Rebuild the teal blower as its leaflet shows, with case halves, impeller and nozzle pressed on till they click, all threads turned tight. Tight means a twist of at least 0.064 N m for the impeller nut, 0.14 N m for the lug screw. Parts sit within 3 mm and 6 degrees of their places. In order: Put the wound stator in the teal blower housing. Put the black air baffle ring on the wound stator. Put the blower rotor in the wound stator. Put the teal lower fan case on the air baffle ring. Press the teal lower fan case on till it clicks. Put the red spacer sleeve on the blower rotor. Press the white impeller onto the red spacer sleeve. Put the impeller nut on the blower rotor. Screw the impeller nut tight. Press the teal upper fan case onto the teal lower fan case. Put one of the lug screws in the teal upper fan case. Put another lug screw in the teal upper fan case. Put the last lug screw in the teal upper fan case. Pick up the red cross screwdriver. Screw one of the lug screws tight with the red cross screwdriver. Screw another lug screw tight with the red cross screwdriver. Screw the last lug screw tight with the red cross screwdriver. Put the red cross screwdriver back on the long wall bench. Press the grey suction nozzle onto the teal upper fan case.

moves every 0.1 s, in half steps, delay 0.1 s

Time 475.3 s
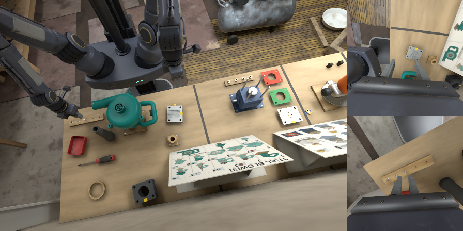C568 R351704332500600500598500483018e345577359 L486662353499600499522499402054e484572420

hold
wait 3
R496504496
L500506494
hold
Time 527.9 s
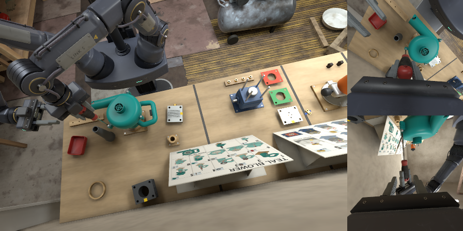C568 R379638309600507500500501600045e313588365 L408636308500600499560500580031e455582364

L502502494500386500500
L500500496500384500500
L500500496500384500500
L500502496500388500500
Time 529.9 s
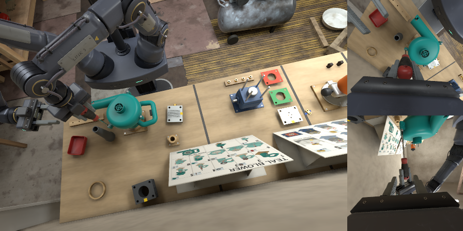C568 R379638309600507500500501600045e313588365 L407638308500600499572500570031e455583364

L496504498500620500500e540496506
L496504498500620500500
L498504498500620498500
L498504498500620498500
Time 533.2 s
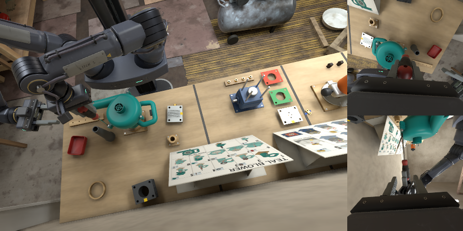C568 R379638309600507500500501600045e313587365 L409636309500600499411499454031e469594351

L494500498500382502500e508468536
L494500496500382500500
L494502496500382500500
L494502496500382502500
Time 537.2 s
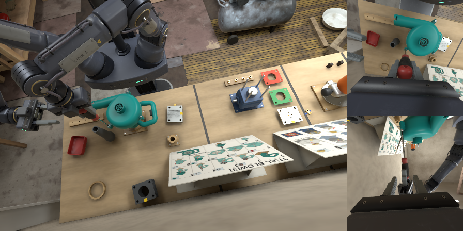C568 R379638309600507500500501600045e313588365 L407639309500600500599500517031e459585361

L498504498500614500500
L498504498500614500500
L498504498500614498500
L500504498500612498500e536500504
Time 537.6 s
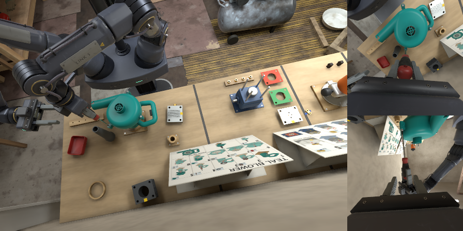C568 R379638309600507500500501600045e313588365 L407639309500600499578500438031e462587358

L500504496500616500500
L502504494502616500500
L500504494500614500500
L500504496500614500500
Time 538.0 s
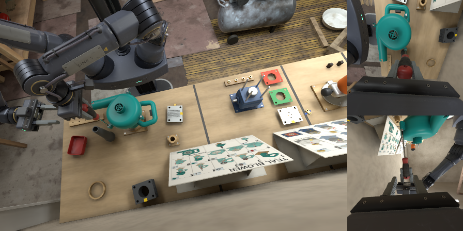C568 R379638309600507500500501600045e313588365 L408639309500600500506500400031e466590355

L500504494500612498500
L500504494500614498500
L500504492500614500500e534506498
L500504492500614500500e532510496
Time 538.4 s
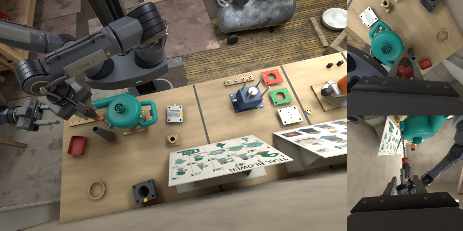C568 R379638309600507500500501600045e313588365 L408639309500600499430500429031e468593352

L500504492500614500500
L498504490500616500500
L498504490500614500500
L496504492500612500500
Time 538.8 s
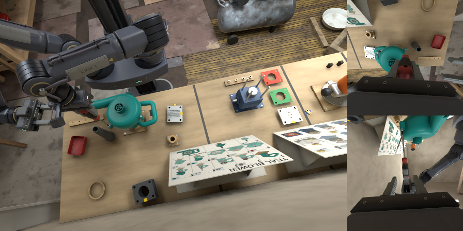C568 R379638309600507500500501600045e313588365 L409639309500600500400500506031e470598347

L496504492500604500500e524506498
L496504492500566500500
L498504494500528500500
hold
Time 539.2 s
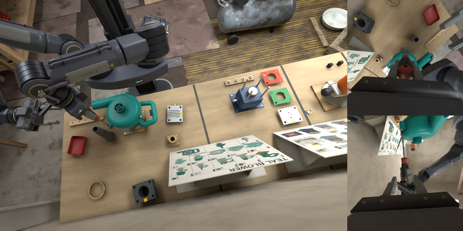C568 R379638309600507500500501600045e313587365 L408639308500600500427500568031e470602344

hold
L498494494500498500500
L498486494500488500500
L498488496500450500500
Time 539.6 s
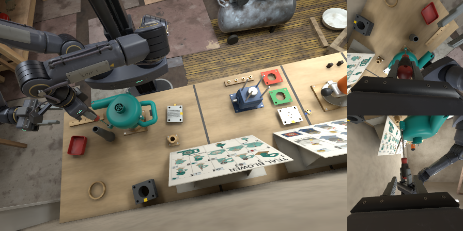C568 R379638309600507500500501600045e313587365 L409638308500600500428500569031e470602344

L498496498500408500500
L498500498500388500500e516464534
L498500500500382500500
L498500498500384500500
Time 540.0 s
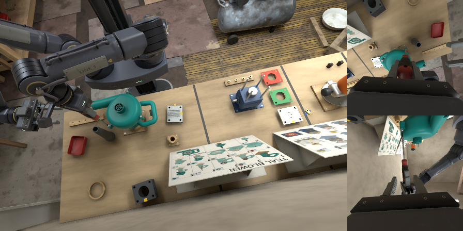C568 R379638309600507500500501600045e313587365 L409637309500600500402500518031e469598347

L496500498500384502500
L494502498500384502500e514466536
L496502498500384500500
L494502498500382500500
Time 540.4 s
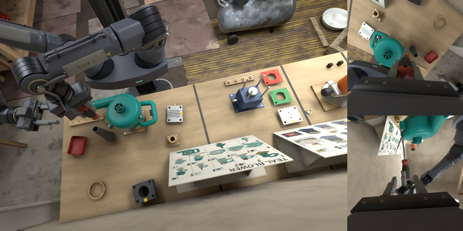C568 R379638309600507500500501600045e313587365 L409637309500600499423499436031e468594351

L494500498500384500500
L494500496500386500500e506470536
L494500494500382502500
L494502494500382502500
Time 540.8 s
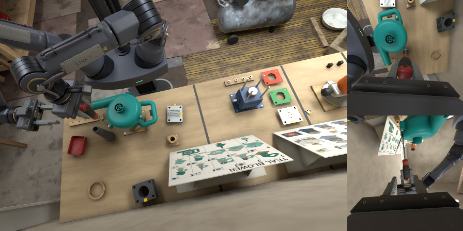C568 R379638309600507500500501600045e313587365 L408637310500600499500499400031e465590355

L494500494500382500500
L494500494502382500500
L496500494500382502500
L498502492500386502500
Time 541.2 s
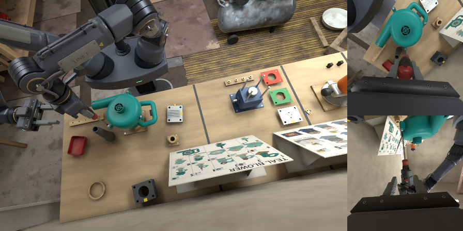C568 R379638309600507500500501600045e313588365 L407637309500600500578500437031e462587358

L498502492500382500500e506474534
L496500492500382500500
L496502492500384500500
L498502492500384500500
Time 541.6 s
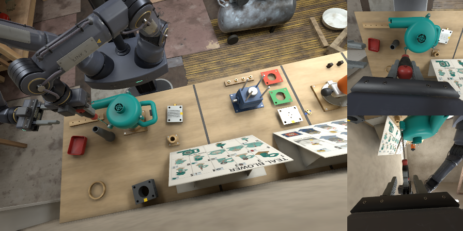C568 R379638309600507500500501600045e313587365 L407637309500600499598500519031e459584361

L500500494500384502500
L500500494500384502500
L500500494500384500500
L500500494500382500500
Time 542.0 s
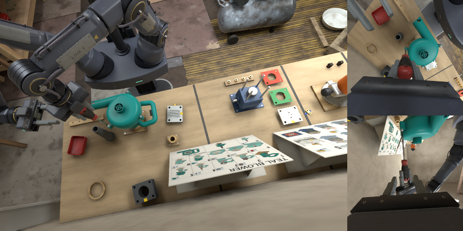C568 R379638309600507500500501600045e313587365 L408637308500600499548501588031e455582364

L500502496500382500500e506478538
L500502496500386500500
L500502496500390500500
L500500498500414500500
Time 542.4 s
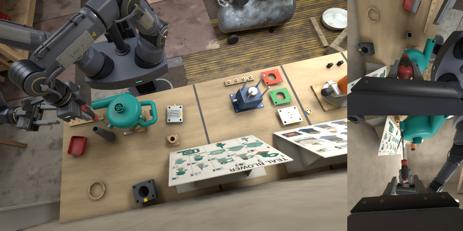C568 R379638309600507500500501600045e313588365 L408637308500600499463501593031e452581367

L498502498500446500500
L498512496500476500500
L498518496
L498514494
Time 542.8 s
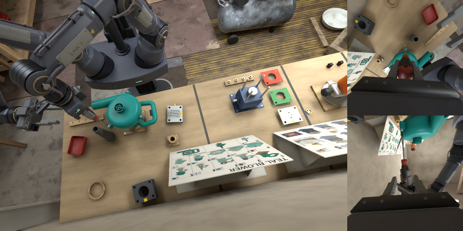C568 R379638309600507500500501600045e313588365 L408638308500600499427500568031e450580369

hold
hold
L496504494500548500500
L494504494500594498500
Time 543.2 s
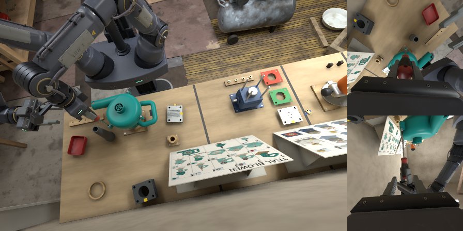C568 R379638309600507500500501600045e313588365 L409639308500600500426500568031e450580369

L494504494500610498500
L494504494500614500500
L494504494500614500500
L494504496500616500500e540492508
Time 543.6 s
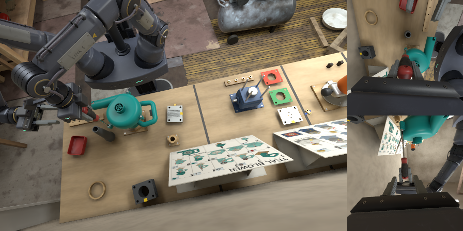C568 R379638309600507500500501600045e313588365 L408639308500600500492500600031e453581366

L494504496500616500500
L494504496500614500500
L494504498500612500500
L496504498500614500500
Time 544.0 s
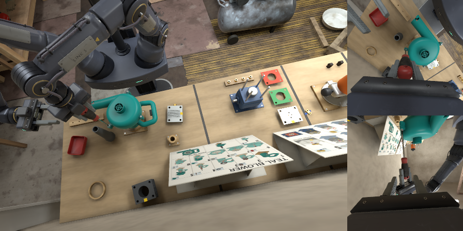C568 R379638309600507500500501600045e313588365 L407639308500600500570500572031e456583363

L496504498500614500500
L496504498500614500500
L498504498500614500500
L498504498500614500500e538498506
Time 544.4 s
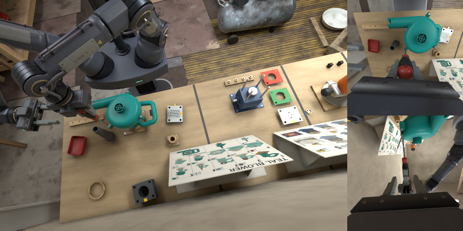C568 R379638309600507500500501600045e313588365 L407639309500600499600500495031e460585360

L498504498500614500500
L498504498500616500500
L500504496500614500500
L500504496500614498500
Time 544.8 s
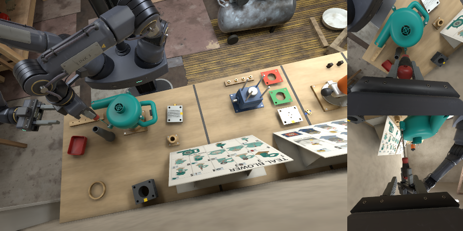C568 R379638309600507500500501600045e313588365 L408639309500600499563499423031e464588357

L500504496500614498500
L500504496500614498500e536502502
L500504494502614500500
L500504492502614500500
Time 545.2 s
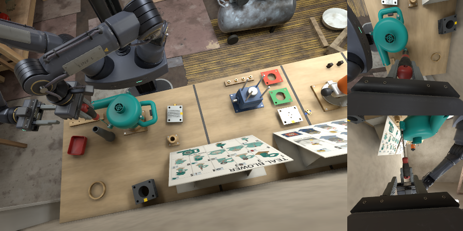C568 R379638309600507500500501600045e313588365 L408639310500600499484499401031e467591354

L500504494500616500500
L500504494500616500500
L500504492500616500500
L498504492500614500500e528510496
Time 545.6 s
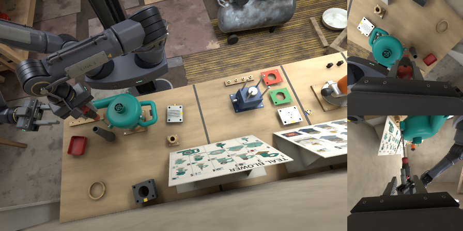C568 R379638309600507500500501600045e313588365 L408639309500600499416500446031e469595350

L498504492500616498500
L498504492500614500500
L498504490500616500500
L496504492500606500500
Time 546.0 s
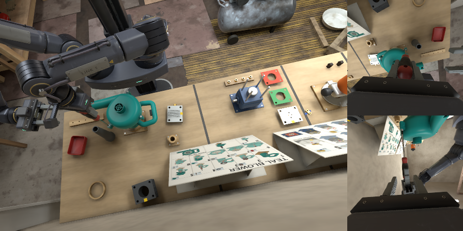C568 R379638309600507500500501600045e313588365 L409639309500600499404500527031e470600346

L496504492500568500500
L498504494500526500500
L498504494
hold
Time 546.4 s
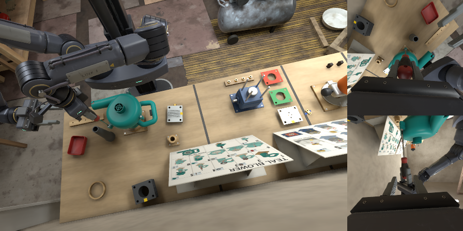C568 R379638309600507500500501600045e313588365 L408639308500600500429500570031e470602344

L498502494500500500506
L496494494500498500500
L496486494500488500500e514482516
L498488496500450500500e516474522
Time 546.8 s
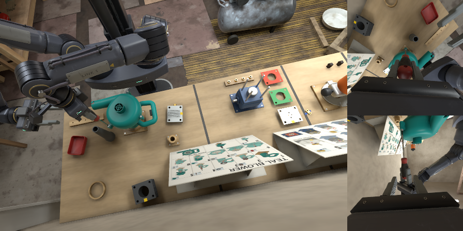C568 R379638309600507500500501600045e313588365 L408638308500600500428500569032e470602344

L500496498500408500500e518466530
L498500500500388500500
L498500500500384500500
L498500500500382500500
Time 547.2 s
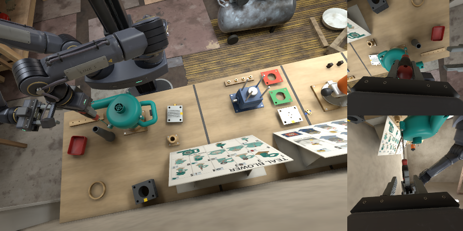C568 R379638309600507500500501600045e313587365 L409637309500600500400500508032e470599347

L496502498500384500500e514466534
L494502498500384500500
L496502496500386500500
L496500498500382502500
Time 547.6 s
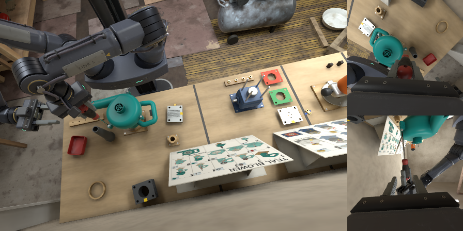C568 R379638309600507500500501600045e313587365 L408637309500600500430500428032e468594351

L494500498500384502500
L494500496500382500500e506468536
L494500496500384500500
L494502494500384500500
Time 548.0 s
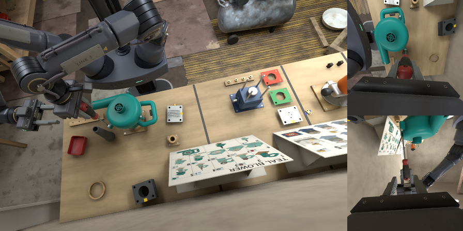C568 R379638309600507500500501600045e313587365 L408637310500600499510499401032e466590355

L494502494500384502500
L494500494500382502500
L496500494502384500500
L496500492500384500500e502476534
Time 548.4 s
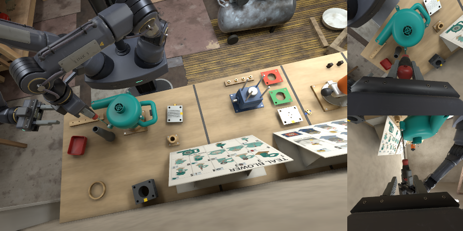C568 R379638309600507500500501600045e313587365 L407637309500600499583499444032e462586358

L496502492500382502500
L496502492500384502500
L498500492500382500500
L498500492500382500500
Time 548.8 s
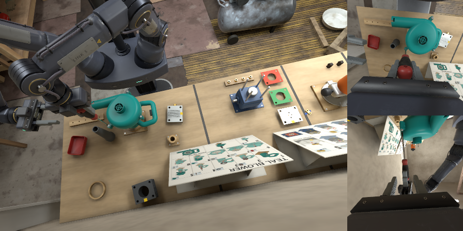C568 R379638309600507500500501600045e313588365 L407637309500600500596500528032e459585361

L498500494500382500500
L500502494500384500500
L500502494500384500500
L500500494500384502500e508476538
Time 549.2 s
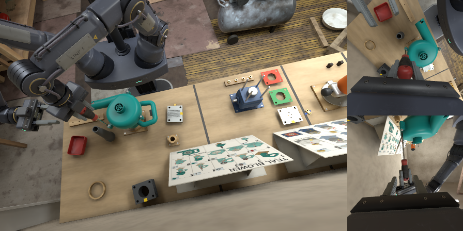C568 R379638309600507500500501600045e313588365 L407637308500600500539500592032e455582364

L500500496500382502500
L502502496500384500500
L500502496500388500500
L498502496500418500500
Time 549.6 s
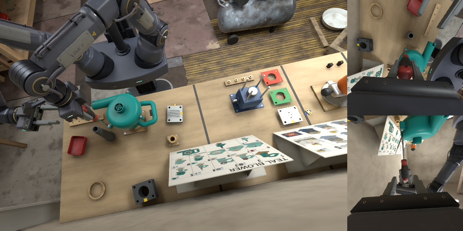C568 R379638309600507500500501600045e313588365 L408637308500600499454500589032e452581367

L498502498500448500500
L498510496500476500500
L498518496
L498516496
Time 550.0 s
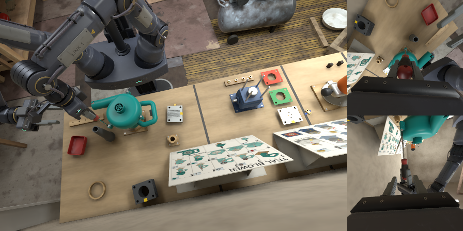C568 R379638309600507500500501600045e313588365 L408638308500600499427500569032e450580369

L498506494500500498500
hold
hold
L496504494500548500500
